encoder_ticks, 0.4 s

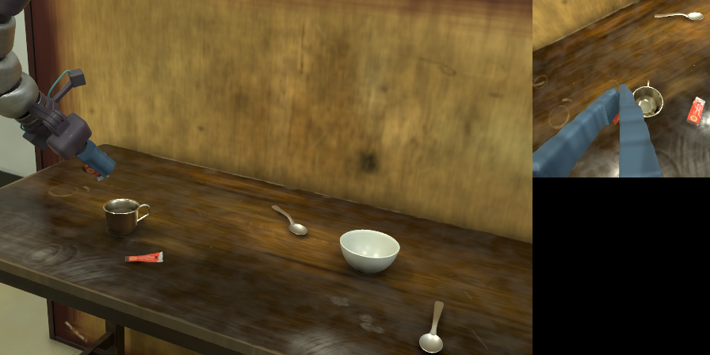R joints -56 22 27 34 -1 -25 152, 441 362 124, 63 31 -71, 42 -91 -3, 1. Torso joints 313. Camera 306 -834 592, 34 86 -37, 94 -34 6
1413,2293,2361,2440,2042,1769,3782,1,313

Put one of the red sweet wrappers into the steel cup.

1420,2295,2364,2443,2031,1766,3790,0,314
